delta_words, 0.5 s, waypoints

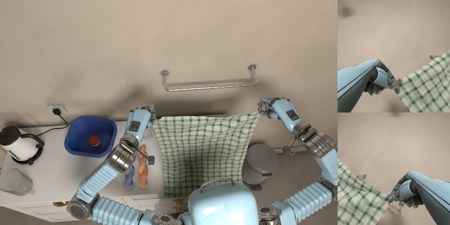R 351 844 514, -29 90 33, -32 -42 85, 0, tips 19 83 125, 19 94 128, 7 69 81, -10 65 58, -22 62 51. L -80 843 483, 24 90 36, -19 41 -89, 0, tips 17 -79 126, 18 -94 128, 7 -71 80, -9 -65 57, -22 -62 51. Camera 2232, -2 86 52, 100 2 0

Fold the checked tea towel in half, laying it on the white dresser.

R left 1 down 2 away 7 open 1t499516492i503479491m501499496r500500500l501500500 L left 1 down 3 away 7t501481492i504521491m501501496r500500500l500500500
